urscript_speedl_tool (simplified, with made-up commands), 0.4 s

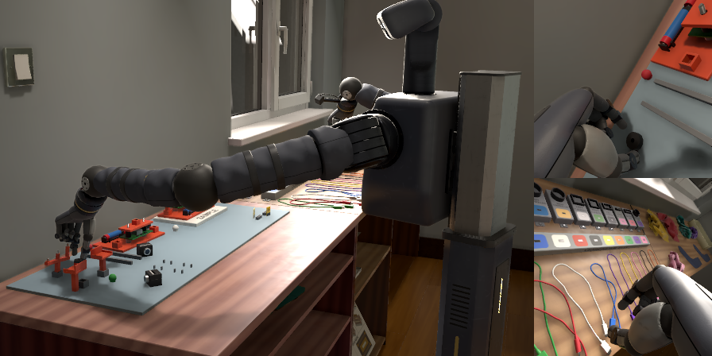R 243 340 2162, 8 100 4, -27 -1 96, 13, tips 15 27 124, 15 66 126, 7 44 74, -10 40 66, -22 39 60. L -450 512 1492, -8 99 -7, 66 0 -75, 19, tips 15 -23 125, 15 -71 126, 7 -43 74, -10 -40 66, -21 -39 60. Base. Camera 551, 0 21 98, 100 -2 0

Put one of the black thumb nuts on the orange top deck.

right: speedl(in_tool([0.000, 0.000, 0.000, 0.00, 0.00, 0.00]), a=5)
right: rq_move(223)
right: set_thumb([0.000, 0.000, 0.000])
right: set_index([0.000, 0.000, 0.000])
right: set_middle([0.000, 0.000, 0.000])
right: set_ring([0.000, 0.000, 0.000])
right: set_little([0.000, 0.000, 0.000])
left: speedl(in_tool([0.003, 0.000, 0.032, 0.00, 0.00, 0.00]), a=5)
left: rq_move(204)
left: set_thumb([0.000, 0.000, 0.000])
left: set_index([0.000, 0.000, 0.000])
left: set_middle([0.000, 0.000, 0.000])
left: set_ring([0.000, 0.000, 0.000])
left: set_little([0.000, 0.000, 0.000])
set_base([0.000, 0.000, 0.000])
